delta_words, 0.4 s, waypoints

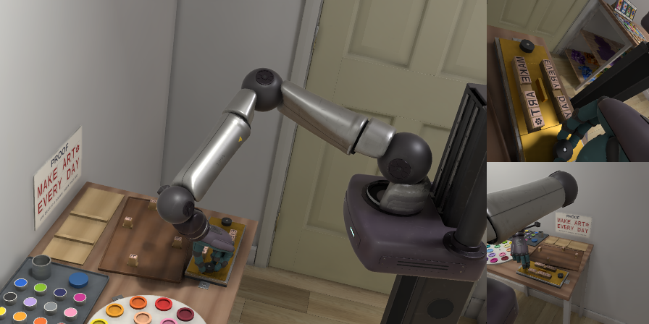R 60 972 1170, 0 100 0, 85 0 52, 18, tips 15 30 124, 24 63 125, 6 62 125, -10 43 56, -22 42 51. Base. Camera 1005, 7 51 86, 99 -14 0

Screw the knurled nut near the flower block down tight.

R left 1 up 1 away 1 cw 59 close 15t502510498i499492498m500495498r500500500l500500500 B499500500
